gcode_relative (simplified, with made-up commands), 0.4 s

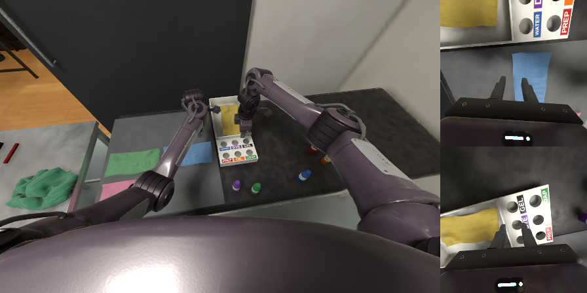R 584 -94 118, 0 -1 -100, -100 0 0, 33. L 584 112 116, 0 -1 -100, -100 0 0, 34. Base. Camera 123 14 734, 52 0 -85, 1 -100 1

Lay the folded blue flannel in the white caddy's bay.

T1 G91 G1 X2.1 Y-9.6 Z-2.8 A0.6 B0.1 C0.0 S32.6
T2 G91 G1 X2.7 Y-9.8 Z-0.5 A0.7 B0.1 C0.0 S34.0
M100 (base) -2.6 33.8 4.2
